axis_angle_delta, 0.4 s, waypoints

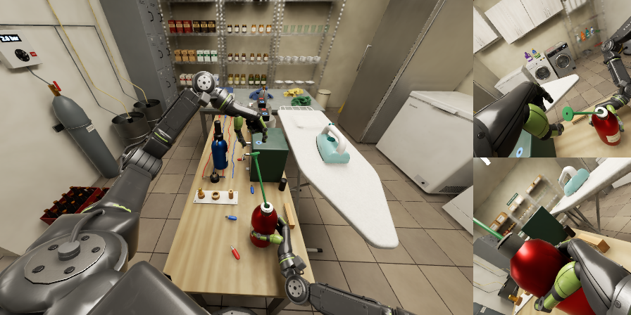R 424 111 112, 22 97 -9, 98 -22 0, 96, tips 15 -16 120, 21 98 126, 4 92 125, -12 92 121, -27 92 108. L 499 213 407, -3 -32 -95, -44 86 -28, 32, tips 15 -14 125, 15 -79 126, 6 -44 74, -10 -40 66, -22 -39 60. Base. Head 30 39. Camera 97 45 692, 67 39 -63, 50 -87 0

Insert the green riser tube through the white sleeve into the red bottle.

right position: 0.0 0.0 0.0; rotation: -0.12 0.99 0.07 0.1; gripper: 9.3; thumb: 0.0 0.0 0.0; index: 0.0 0.0 0.0; middle: 0.0 -0.3 0.0; ring: 0.0 0.0 0.0; little: 0.0 0.0 0.0
left position: -0.6 -0.2 -0.8; rotation: 0.73 -0.23 -0.65 0.1; thumb: 0.0 -0.1 0.0; index: 0.0 0.0 0.0; ring: 0.0 0.0 0.0; little: 0.0 0.0 0.0
base: 0.0 0.0 0.0
head: 0.0 0.1
